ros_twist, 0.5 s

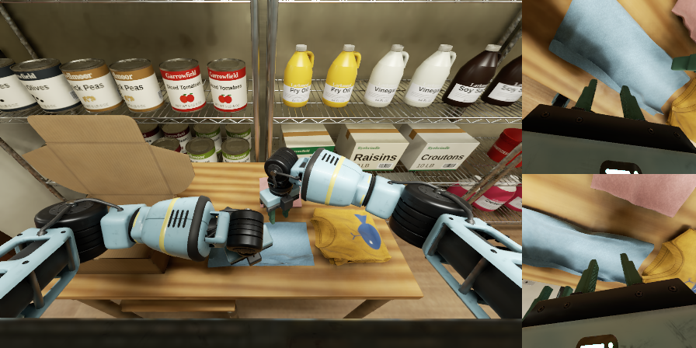R 478 -57 889, -9 -2 -100, 50 -87 -3, 40. L 363 31 881, 25 1 -97, 40 -91 10, 43. Base. Head 0 44. Camera 106 0 1439, 72 0 -69, 0 -100 0

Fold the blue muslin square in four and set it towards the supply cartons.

right_twist: {linear: {x: 0.020, y: 0.098, z: -0.036}, angular: {x: -0.07, y: 0.14, z: -0.62}}
right_gripper: {position: 0.040}
left_twist: {linear: {x: -0.002, y: -0.054, z: -0.029}, angular: {x: 0.14, y: -0.02, z: -0.49}}
left_gripper: {position: 0.043}
cmd_vel: {linear: {x: 0.000, y: 0.000}, angular: {z: 0.000}}
head: {pan: 0.00, tilt: 0.00}
